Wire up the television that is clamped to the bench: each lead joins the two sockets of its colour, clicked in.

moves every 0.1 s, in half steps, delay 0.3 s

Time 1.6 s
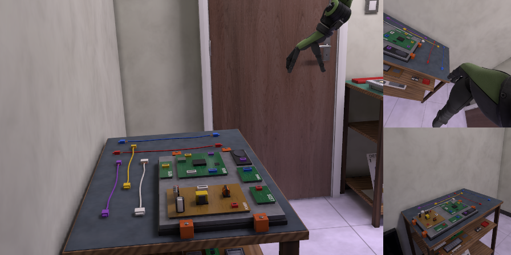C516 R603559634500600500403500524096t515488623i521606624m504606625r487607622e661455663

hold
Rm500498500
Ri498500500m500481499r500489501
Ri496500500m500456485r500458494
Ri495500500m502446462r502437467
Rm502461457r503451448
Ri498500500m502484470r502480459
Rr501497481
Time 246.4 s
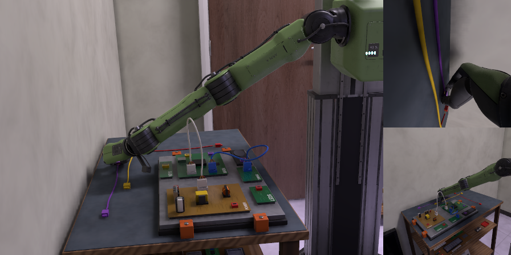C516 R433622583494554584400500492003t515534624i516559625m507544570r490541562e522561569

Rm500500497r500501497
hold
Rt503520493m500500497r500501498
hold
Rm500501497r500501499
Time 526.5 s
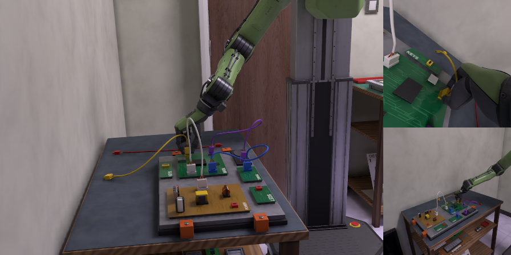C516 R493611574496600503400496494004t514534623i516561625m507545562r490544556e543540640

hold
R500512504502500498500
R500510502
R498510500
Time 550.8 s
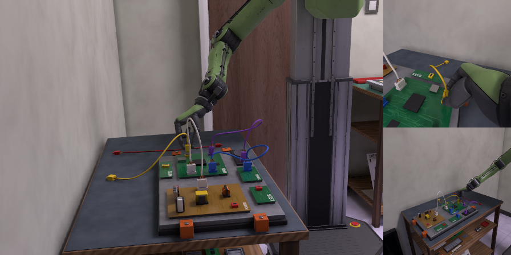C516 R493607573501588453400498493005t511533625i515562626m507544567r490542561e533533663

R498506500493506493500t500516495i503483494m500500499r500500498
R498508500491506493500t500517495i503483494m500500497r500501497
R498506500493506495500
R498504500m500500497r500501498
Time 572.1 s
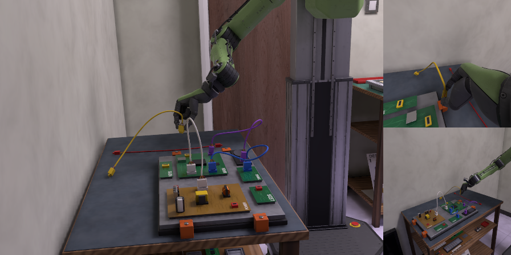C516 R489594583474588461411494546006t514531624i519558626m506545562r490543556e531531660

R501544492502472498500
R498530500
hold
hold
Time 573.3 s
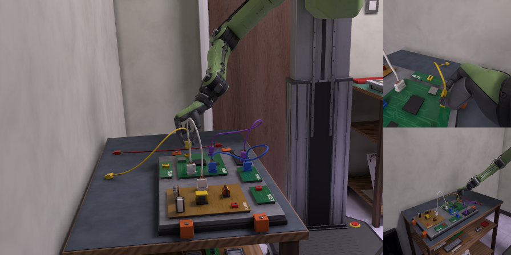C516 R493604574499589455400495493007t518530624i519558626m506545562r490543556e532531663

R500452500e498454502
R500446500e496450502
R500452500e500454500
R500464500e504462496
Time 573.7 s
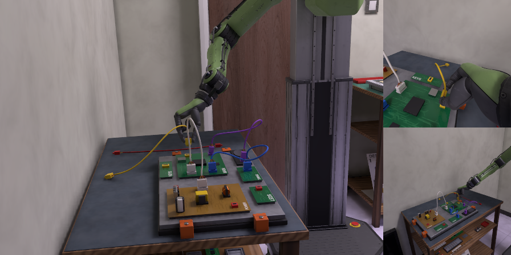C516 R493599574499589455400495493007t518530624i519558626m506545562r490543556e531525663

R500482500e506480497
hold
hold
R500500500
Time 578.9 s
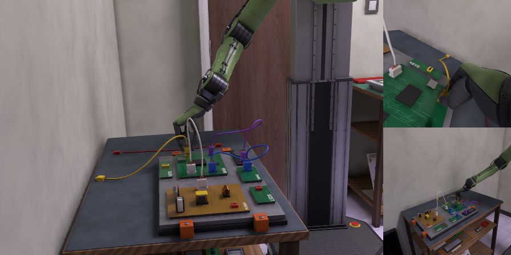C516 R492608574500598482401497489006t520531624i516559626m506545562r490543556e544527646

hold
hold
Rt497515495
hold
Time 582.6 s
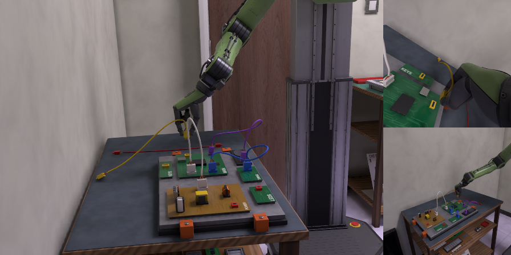C516 R492596573494600497400494498007t515530625i517558626m506545562r490543556e541526644

R502536498e500538500
R502518500
hold
hold
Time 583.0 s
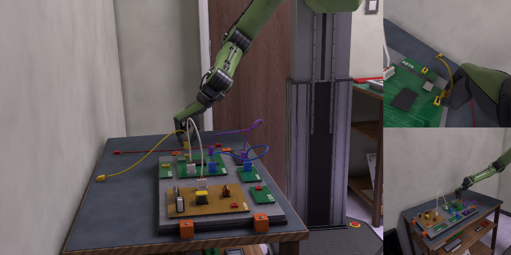C516 R492605573494600497400494498007t515530625i517558626m506545562r490543556e541535643

hold
hold
hold
R500502498
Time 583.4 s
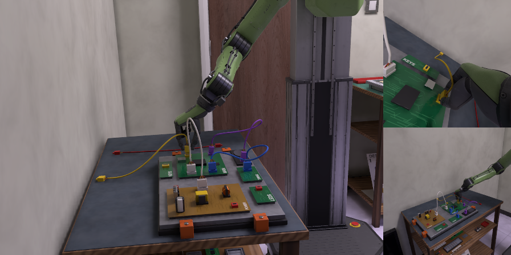C516 R492608573494600497400494498007t515530625i517558626m506545562r490543556e541537644

hold
R500502498498500500500
R500504498
R500504500
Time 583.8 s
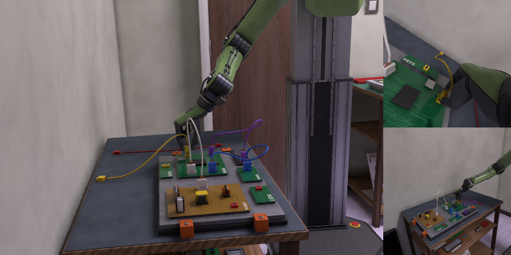C516 R492608573495600497400494498007t515530625i517558626m506545562r490543556e541537643

R500504500
hold
hold
R500504502
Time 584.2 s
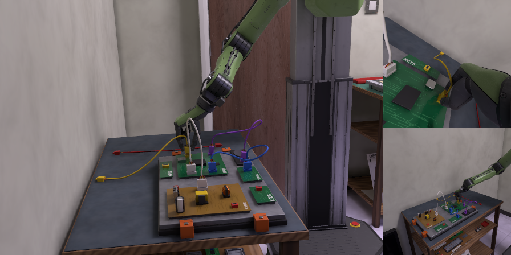C516 R492608573495600496400495498007t515530624i517558626m506545562r490543556e541537643

hold
hold
hold
hold
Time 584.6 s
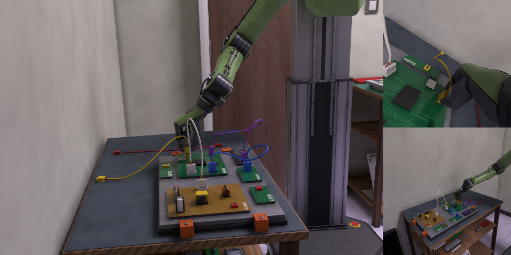C516 R492609573495600496400495498007t515530624i517558626m506545562r490543556e541538643

hold
hold
hold
hold
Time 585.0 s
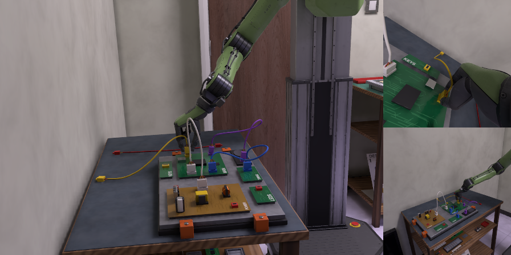C516 R492609573495600496400495498007t515530624i517558626m506545562r490543556e541538643

hold
hold
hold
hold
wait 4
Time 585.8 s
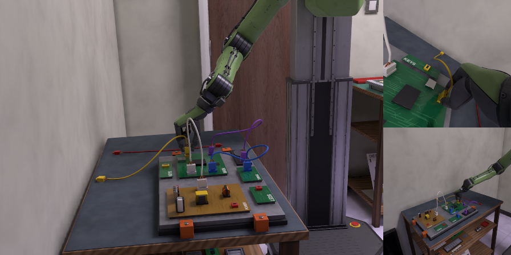C516 R492609573495600496400495498007t514530624i517558626m506545562r490543556e541538643

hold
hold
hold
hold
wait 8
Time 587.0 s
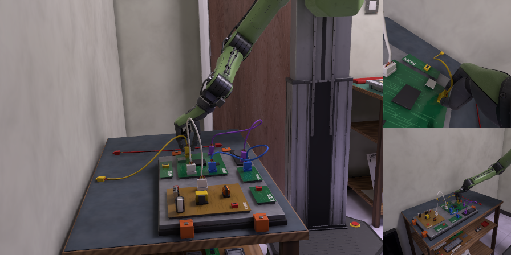C516 R492609573495600496400495498007t514530624i517558626m506545562r490543556e541538643

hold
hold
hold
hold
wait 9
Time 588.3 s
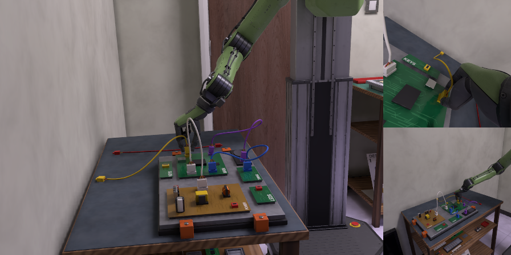C516 R492609573495600496400495498007t514530624i517558626m506545562r490543556e541538643

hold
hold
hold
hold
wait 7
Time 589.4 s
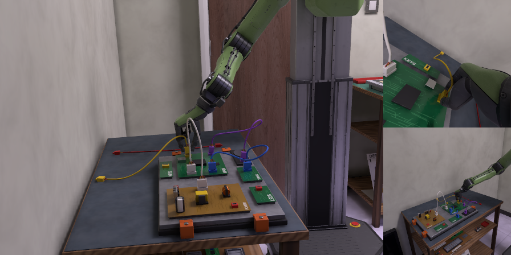C516 R492609573495600496400495498007t514530624i517558626m506545562r490543556e541538643

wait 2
Rt504523492i503477490m500500501r500500501
R500504502500500500500t505534485i506466482
R500506502t506539481i506462477
R500508504t507539481i506461477
R500510504r500500499
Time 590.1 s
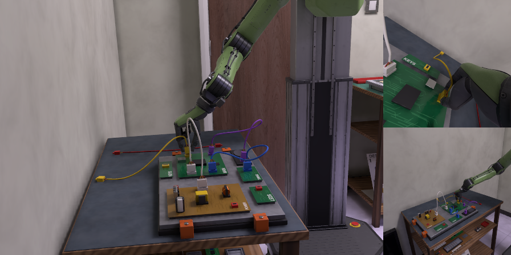C516 R492609573495600496400495498006t514531624i518558626m506545563r490543556e541538643

R499510506t509538481
R499512506
hold
hold
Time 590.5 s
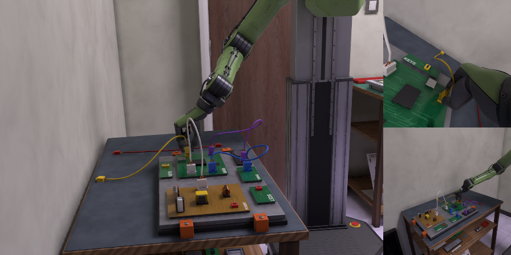C516 R492609573495600495400495498005t513532624i516558626m506545563r490543556e542538643

R498508504500500500500
Rt506539481i508459476
hold
hold
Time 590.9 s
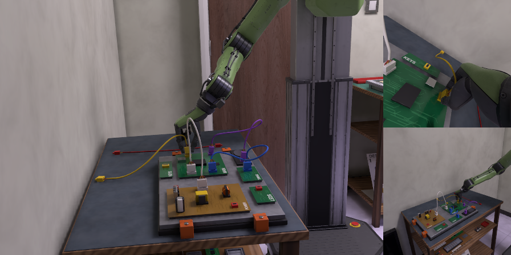C516 R492610574495600495400495498005t514532624i516559626m506545563r490543556e542538643

hold
hold
hold
R500506504
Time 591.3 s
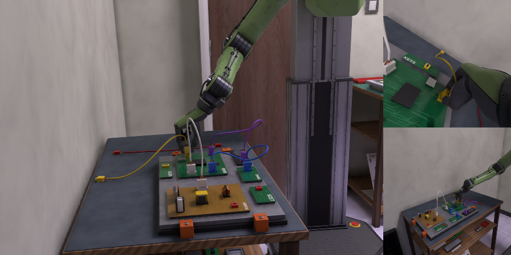C516 R492610574495600495400495498005t512532624i516559626m506545563r490543556e542538643

hold
R500506502502502500500t507535484i507462479m500500499
R500504502502504500500t507532487i507465482
R502502502500506500500t506530488i506466484
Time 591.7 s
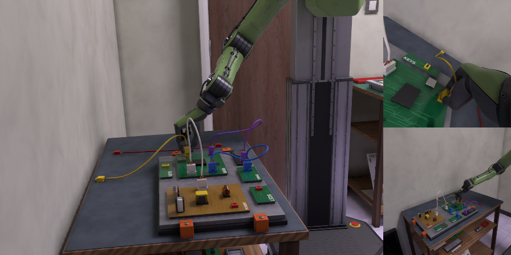C516 R492610574495600495400495498005t512532624i516559626m506545563r490543556e542538643

R502502502498508500500t506529489i506468485
R502504502496510500500
R502504500496512498500i506469486
R502504500496512498500t506529489i506470486
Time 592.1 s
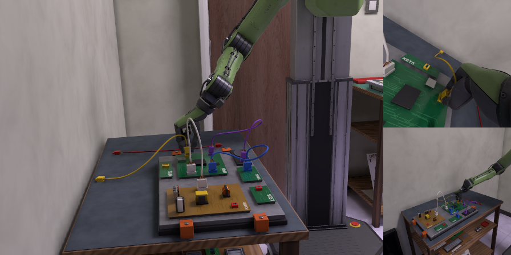C516 R492610573495600494400495501005t512531624i516558627m506545562r490543556e542538643

R502506498496510498500t506528490
hold
hold
Ri506471487
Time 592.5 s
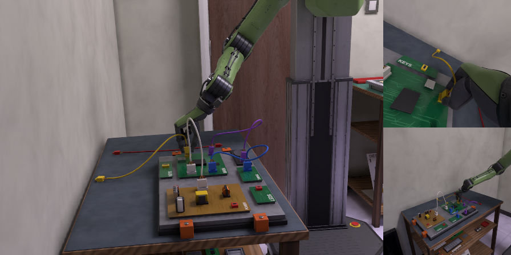C516 R492610573496600491401497509005t511531624i516558627m506545562r490543556e542538642

hold
hold
R502506498504498498500
R502506498508496499500
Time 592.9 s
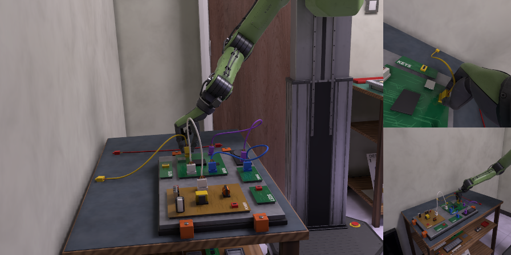C516 R492610573496600491401497510005t511531624i516558627m506545562r490543556e542538641

R502506496508494499500
R502506496508492499500
R502506496510492497500
R502506496510492497500t506527490
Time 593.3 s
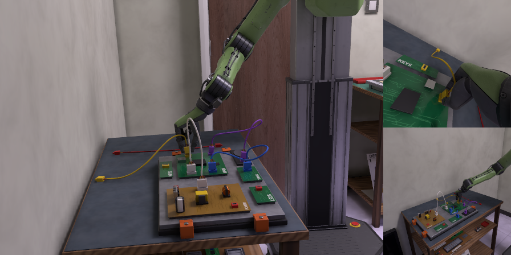C516 R492610573497600495400497508005t511532624i516559627m506545562r490543556e543538640

hold
R504506498
hold
hold
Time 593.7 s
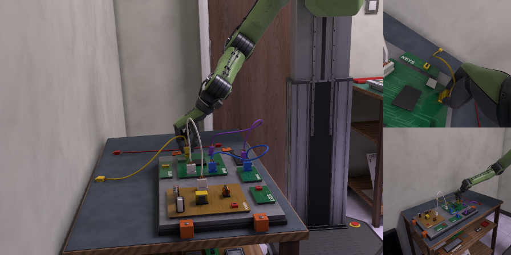C516 R492610573498600501400498503005t511532624i516559627m506545562r490543556e543538638

R504504500t506524492i505473489
R504500500502500500500t506523492i505474489
R504496498502502500500t506522493i505475490
R502488498t505521493
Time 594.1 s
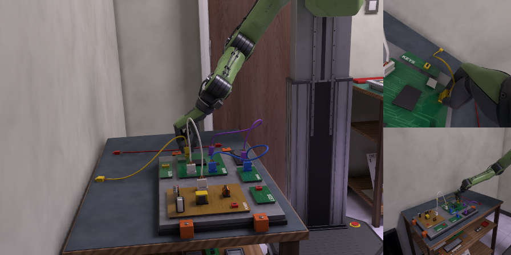C516 R492610573498600501400498503005t511532624i515559627m506545562r490543556e543538638

R502470498502504504500i504476491
R500452500501504506500t504521493i504477491
R502442500499504508500i503478491
R502442500499504508500t505520494
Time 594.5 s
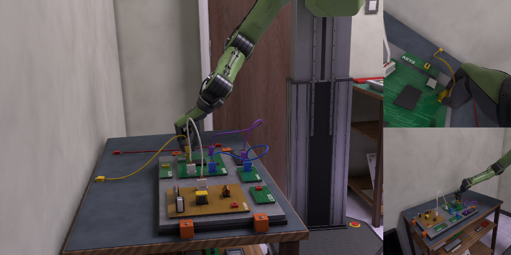C516 R492608572497600502400497504006t512531625i516558627m506545562r490543556e543538638

R502454500499504506500
R502470500500504504500t508517495i491484493
R500486500
hold
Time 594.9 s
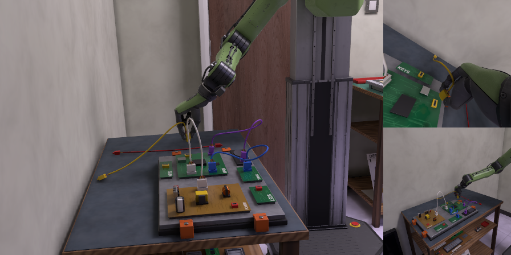C516 R492596572492600501401492507000t508534623i529553626m506545562r490543556e540535641

Ri499479491
hold
hold
hold
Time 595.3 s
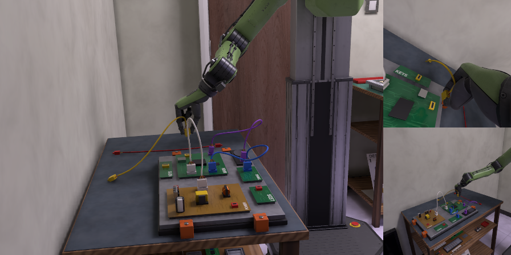C516 R492594572490600502401490508006t509531624i516557627m506545562r490543556e538535642

hold
R502508500e500512500
R502526500e500528500
R500544500e500542500
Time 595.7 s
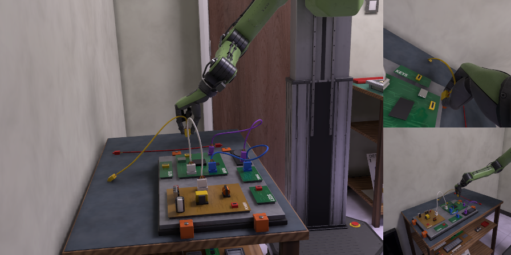C516 R492594572490600502401490508006t510530625i516557626m506545562r490543556e539535642

R500552498e502548498
R500552498e502548498
R500546500e500546500
R500534500e498540502
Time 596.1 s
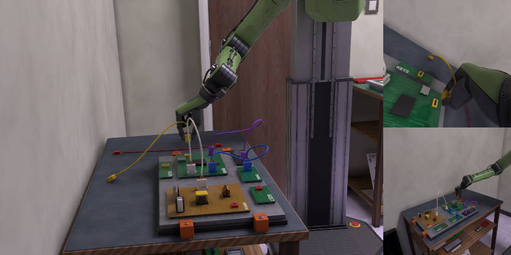C516 R492602572491600502401491508006t510530625i516557626m506545562r490543556e539542642

Re498522502
hold
hold
hold
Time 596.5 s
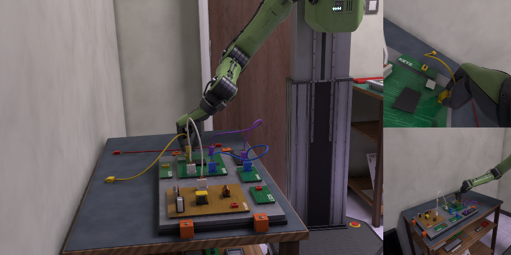C516 R492609572490600502401490508006t510530625i516557626m506545562r490543556e539550642

hold
hold
hold
hold
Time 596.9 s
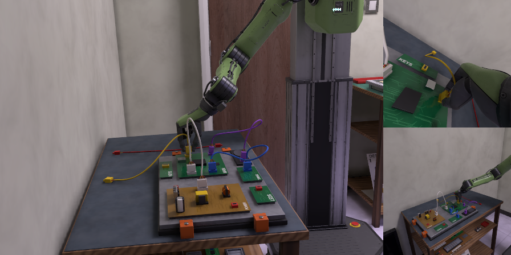C516 R492609572490600502401490508006t510530625i516557626m506545562r490543556e538550642

hold
hold
hold
hold
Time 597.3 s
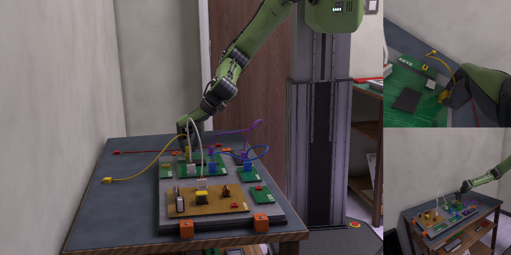C516 R492609572490600502401490508006t510530625i516557626m506545562r490543556e538550642

hold
hold
R500498502502504500500
R498498504504506498500
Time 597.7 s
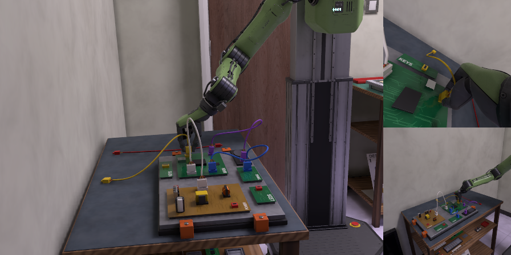C516 R492609572490600502401490508006t510530625i516557626m506545562r490543556e538550642

R496500504504508498500
R496500504504508498500
R498500502502506498500
hold
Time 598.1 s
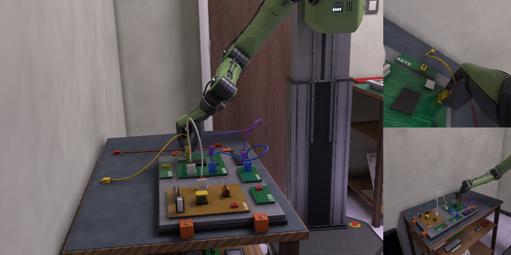C516 R492609573491600504401491511006t510530625i516557626m506545562r490543556e539550640

hold
hold
hold
hold
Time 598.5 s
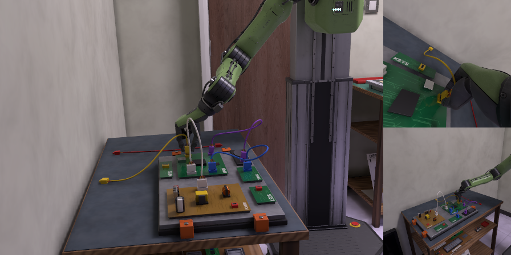C516 R492609573492600505401492514006t511530625i516557626m506545562r490543556e539549639

hold
hold
hold
hold
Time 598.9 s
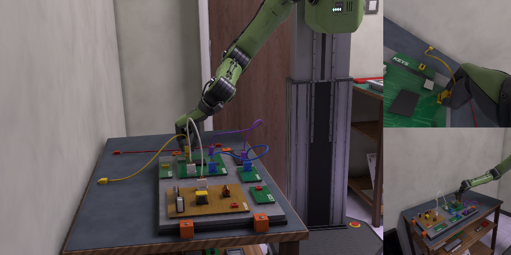C516 R492609573492600505401492514006t511530625i516557626m506545562r490543556e539549639

hold
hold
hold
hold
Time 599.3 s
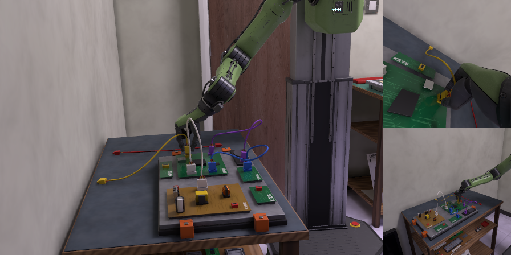C516 R492609573492600505401492514006t511530625i516557626m506545562r490543556e539549639

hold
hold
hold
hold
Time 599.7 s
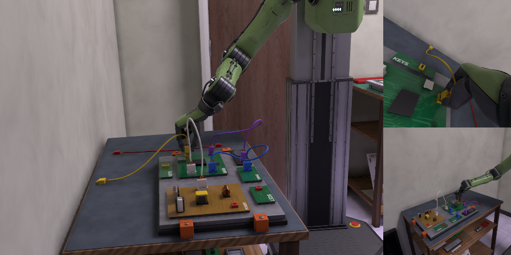C516 R492609573492600505401491514006t511530625i516557626m506545562r490543556e539549639

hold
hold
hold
R500500498
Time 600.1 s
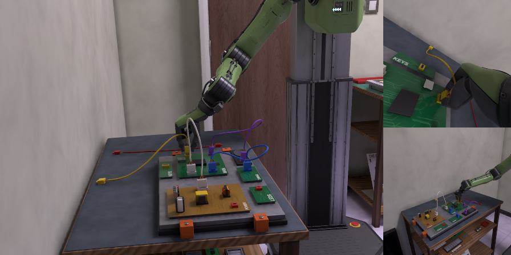C516 R492609573492600505401492514007t511530625i516557626m506545562r490543556e539549639

hold
hold
R500502498
R500504500
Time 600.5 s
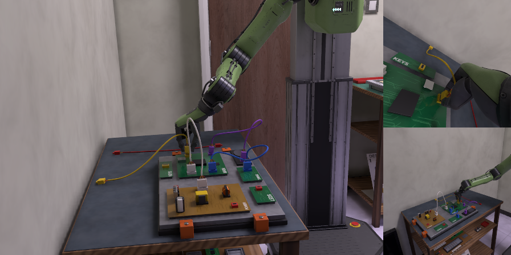C516 R492609573492600505401492514007t512530625i516557626m506545562r490543556e539549638

R500504500498500500500
R500504500
R500506500
hold
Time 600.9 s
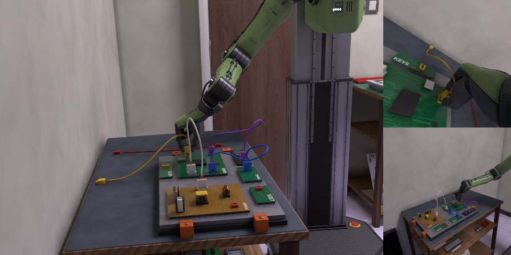C516 R492609573492600505401492514006t511530625i516557626m506545562r490543556e539550638

hold
hold
R500502500
hold
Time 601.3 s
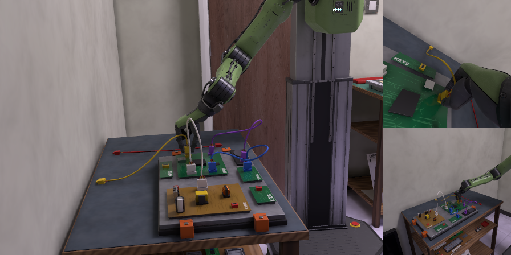C516 R492609573492600504401492514006t511530625i516557626m506545562r490543556e539550638

hold
R502502498
hold
hold
R500504500
